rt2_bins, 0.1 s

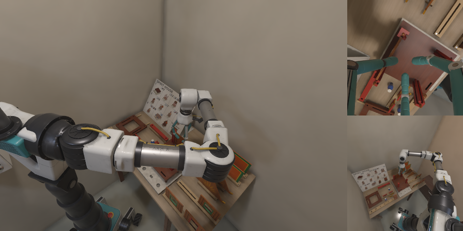R 430 -434 251, -1 -1 -100, -87 49 0, 30, tips 0 -22 199, 18 11 199, -18 11 199. Base. Camera -206 -522 1037, 70 16 -69, 29 -96 7

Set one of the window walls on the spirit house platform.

0 110 125 130 128 127 126 211 128 128 128 128 128 128 128 128 128 128 128 128
